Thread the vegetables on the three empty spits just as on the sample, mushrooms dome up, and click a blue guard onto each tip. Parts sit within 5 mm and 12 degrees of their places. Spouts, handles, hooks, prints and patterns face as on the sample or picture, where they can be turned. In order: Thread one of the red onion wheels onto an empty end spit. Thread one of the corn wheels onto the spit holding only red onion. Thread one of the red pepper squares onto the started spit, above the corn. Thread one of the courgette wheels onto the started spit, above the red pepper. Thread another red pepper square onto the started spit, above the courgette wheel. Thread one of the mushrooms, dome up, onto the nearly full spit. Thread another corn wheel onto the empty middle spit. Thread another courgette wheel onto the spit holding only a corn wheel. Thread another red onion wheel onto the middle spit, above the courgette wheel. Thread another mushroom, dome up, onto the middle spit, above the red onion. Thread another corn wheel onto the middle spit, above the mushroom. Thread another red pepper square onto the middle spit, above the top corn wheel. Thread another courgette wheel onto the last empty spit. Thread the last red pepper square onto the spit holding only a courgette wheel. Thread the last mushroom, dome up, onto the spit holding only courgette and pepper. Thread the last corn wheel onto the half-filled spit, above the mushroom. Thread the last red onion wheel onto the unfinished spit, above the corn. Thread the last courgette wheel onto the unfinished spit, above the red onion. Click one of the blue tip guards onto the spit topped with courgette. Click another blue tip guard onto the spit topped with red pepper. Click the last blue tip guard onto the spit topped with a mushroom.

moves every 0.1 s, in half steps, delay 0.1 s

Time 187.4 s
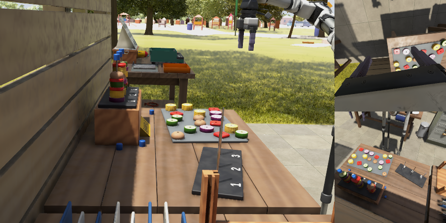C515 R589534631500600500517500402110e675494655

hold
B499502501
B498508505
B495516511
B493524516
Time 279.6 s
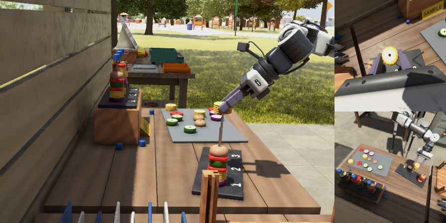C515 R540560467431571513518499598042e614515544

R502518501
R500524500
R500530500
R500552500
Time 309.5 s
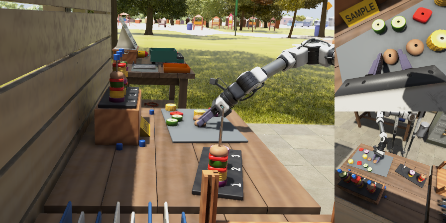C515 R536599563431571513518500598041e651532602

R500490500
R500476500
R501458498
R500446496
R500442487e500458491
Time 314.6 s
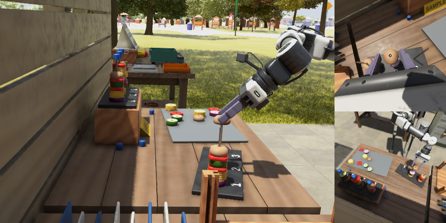C515 R541564467431571513518500598053e613518544

R500474500
hold
R500496500
hold
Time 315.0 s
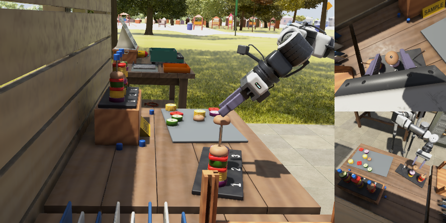C515 R540561467431571513518500598053e614516544

R500500500500500500464
hold
hold
hold
hold
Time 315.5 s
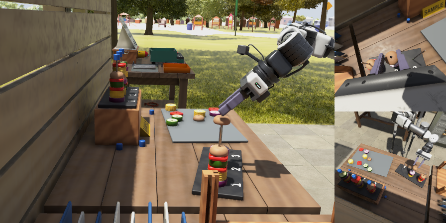C515 R541561467431571513518500598020e614516544

hold
R500504500
R500510500
R500524500
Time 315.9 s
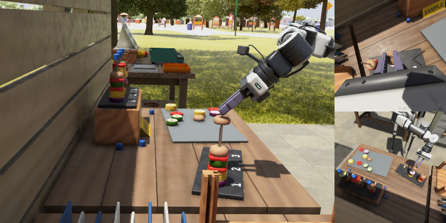C515 R541562467431571513518500598017e614517544

R500538500
R500552500
R497560501
R497560501
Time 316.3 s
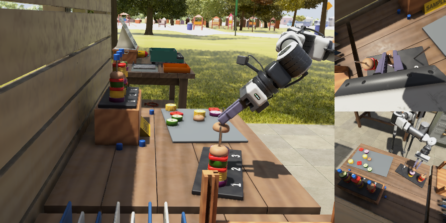C515 R541570467430571513518500598017e613521544

R500558500
R500550500
R500536500
R497522501
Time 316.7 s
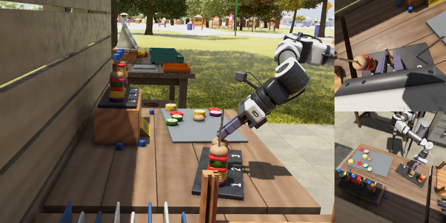C515 R541579467431571513518500598017e612525544

hold
R500508500
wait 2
R500500500500500500536
R500496500
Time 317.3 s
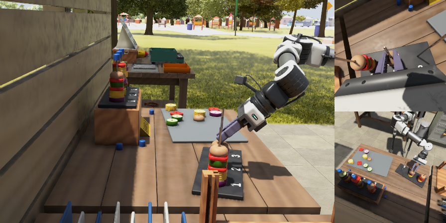C515 R540580467430571513518500598017e612526544

hold
hold
R499498502
hold
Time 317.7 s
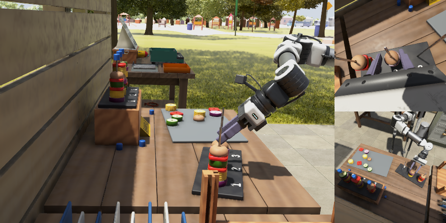C515 R541580467430571513518500598053e612525544

hold
hold
R511496496
R525492494
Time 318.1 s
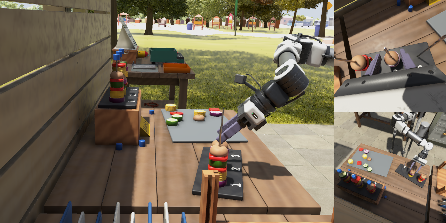C515 R541579467430571513518500598053e612525544

R540488495
R551486500500500500503
R551486513
R545490530501502498500
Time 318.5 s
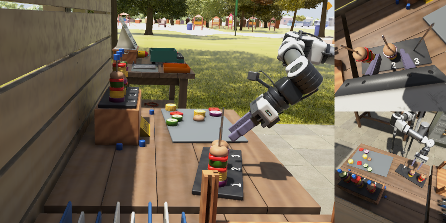C515 R551576467430570513518500598053e613522547

R536494550
R527498568500502500500
R518504582500504500500
R511506587e534490572
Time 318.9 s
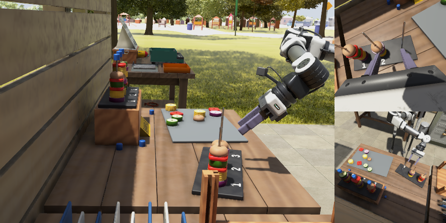C515 R557576481431571514519500598056e618521560

R502506588e539490572
R497508590500504500500
R490508595
R484508599500504500500
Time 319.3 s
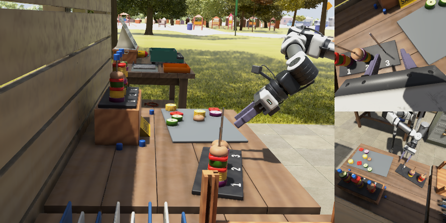C515 R557577500431571515522500598056e627520576

R475508608500504500500
R469510616501506498500
R463510624501506498500e556504560
R458508626500506500500e555502553
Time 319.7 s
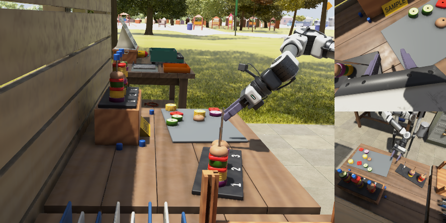C515 R550579525432571518525499597056e638521589

R455508627499506502500e549510546
R453510626500506500500e542514538
R449510624500506500500e535512530
R448508623500506500500e524514520
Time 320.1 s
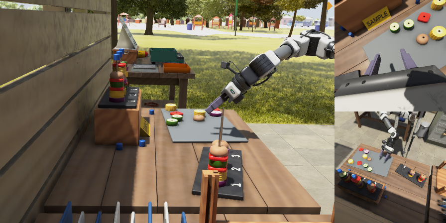C515 R540581552433571521529500596056e647523598

R446508623500506500500e515516514
R446508623500506500500e505516507
R444508622502506501500
R442508621501506503500
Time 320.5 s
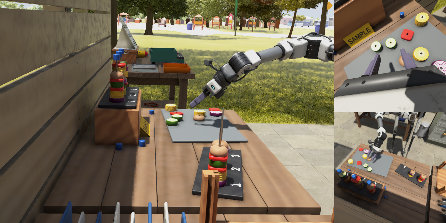C515 R528583578434571524534499594056e649527600

R441510618499506502500
R441510618500504500500
R445514611502504501500
R451518598
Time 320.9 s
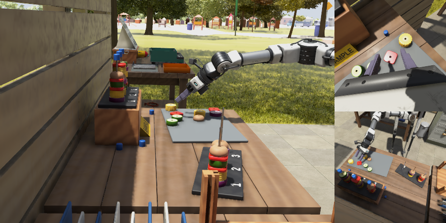C515 R515586603435571526537500593056e644534597

R461522577
R471524555500502500500
R483522527
R491516509
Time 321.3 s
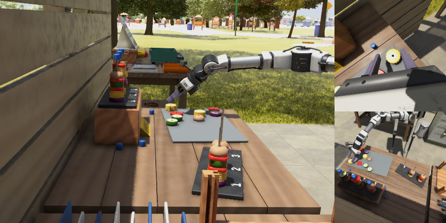C515 R509590616435571527538500593056e637540592

R497508501
hold
hold
hold
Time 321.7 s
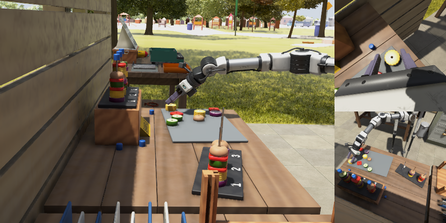C515 R509592616435571527538500592056e637541592

hold
R500504500
R499510502
R499512502
R499512502
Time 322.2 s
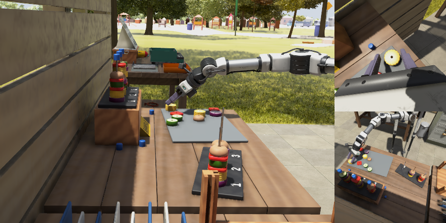C515 R509593616435571527538500592056e637542592

R500512500
R500512500
R500512500
R502512501
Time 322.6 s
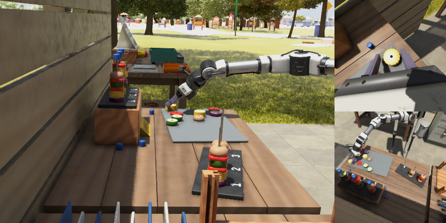C515 R509596617435571527538499592056e636543591

R500512500
R500512500
R500510500
R500508500
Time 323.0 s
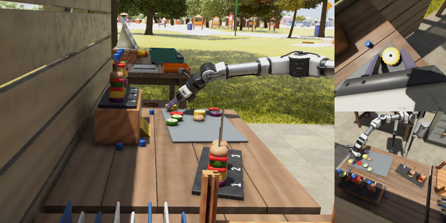C515 R509598616435571527538499592056e636544591

R500506500
hold
R500500500
R500498500500500500481
hold
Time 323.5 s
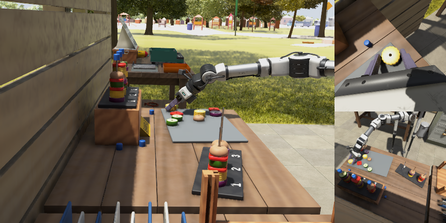C515 R509599616435571527538499592056e636545591

hold
hold
hold
hold
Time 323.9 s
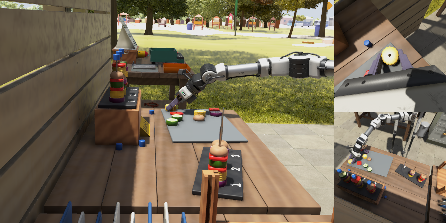C515 R509599616435571527538499592043e636545591

R500490500
R500476500500500500493
R501464498500500500504
R503460490
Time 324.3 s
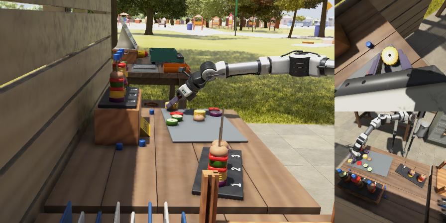C515 R509594616435571527538500592043e637542592

R505460476
R508462460500498500500
R513464440
R516462421500498500500
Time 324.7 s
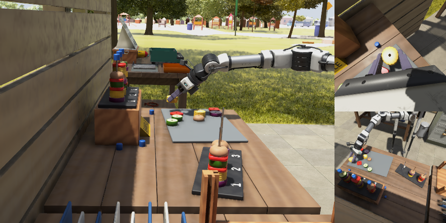C515 R511586608435571527537500593042e639536594

R518462402500496500500
R522464393500496500500
R525466383500494500500e504458497
R523468378498494499500e498458490
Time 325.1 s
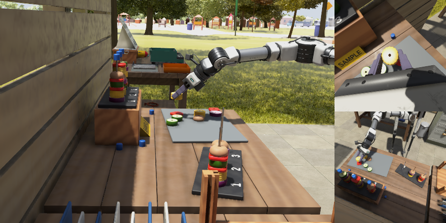C515 R515578586434570525535499594042e642528595

R524470376498494499500
R525474374500494500500
R524474376500494500500
R525474374498494499500
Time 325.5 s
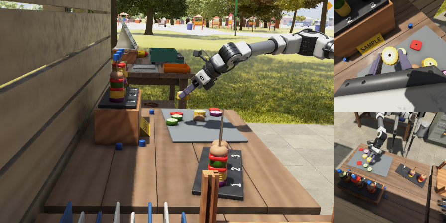C515 R521572559432570522531500595042e639521591

R524474376501494498500
R524474376501492498500
R524474376500492500500e472474458
R526474375500494500500e470474452
